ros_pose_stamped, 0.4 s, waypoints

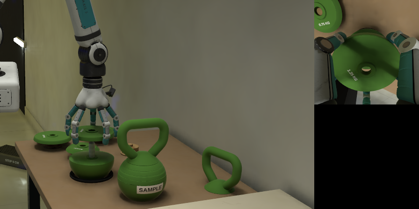R 383 131 134, -1 0 -100, -20 -98 0, 131, tips 0 -75 148, 70 -23 147, 43 59 147, -43 59 147, -70 -23 147. Base. Camera 148 -1409 605, 27 94 -23, 96 -27 4
pose: {position: {x: 0.3830, y: 0.1315, z: 0.1342}, orientation: {x: 0.995, y: -0.100, z: -0.003, w: 0.002}}
gripper: {position: 0.1313}
thumb: {thumb_x: 0.0000, thumb_y: -0.0750, thumb_z: 0.1476}
index: {index_x: 0.0701, index_y: -0.0232, index_z: 0.1470}
middle: {middle_x: 0.0432, middle_y: 0.0589, middle_z: 0.1471}
ring: {ring_x: -0.0431, ring_y: 0.0588, ring_z: 0.1472}
little: {little_x: -0.0700, little_y: -0.0233, little_z: 0.1470}
base: {forward: 0.0000, left: 0.0000, turn_left: 0.000}

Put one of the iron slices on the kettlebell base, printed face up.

pose: {position: {x: 0.3830, y: 0.1306, z: 0.1101}, orientation: {x: 0.995, y: -0.100, z: -0.002, w: 0.002}}
gripper: {position: 0.1165}
thumb: {thumb_x: 0.0000, thumb_y: -0.0540, thumb_z: 0.1481}
index: {index_x: 0.0362, index_y: -0.0139, index_z: 0.1460}
middle: {middle_x: 0.0230, middle_y: 0.0325, middle_z: 0.1458}
ring: {ring_x: -0.0237, ring_y: 0.0322, ring_z: 0.1458}
little: {little_x: -0.0360, little_y: -0.0131, little_z: 0.1460}
